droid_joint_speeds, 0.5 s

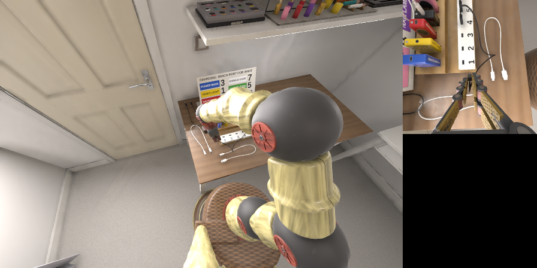R joints -24 -8 44 105 -25 44 -64, 446 100 88, 8 -28 -96, -96 -28 1, 9. Torso joints 122. Base. Camera 43 194 817, 51 0 -86, 1 -100 0

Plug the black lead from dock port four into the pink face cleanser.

[0.26, 0.01, -0.17, -0.11, 0.32, 0.23, -0.05, 1.00, 0.000, 0.000, 0.000, 0.000]
